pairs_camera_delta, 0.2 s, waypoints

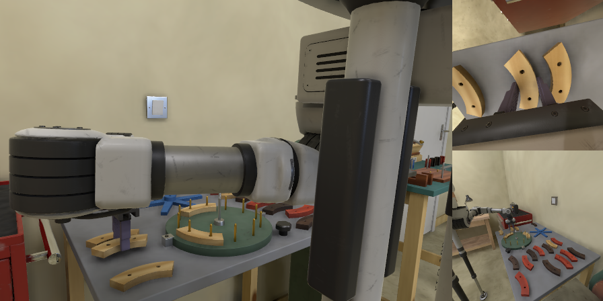R -246 213 703, -3 99 15, -62 -14 78, 37. Base. Camera 351, 3 -99 -15

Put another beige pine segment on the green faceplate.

position x=+17 y=-39 z=+12 rotation rx=+0.2 ry=-7.9 rz=-1.2 grip=-10
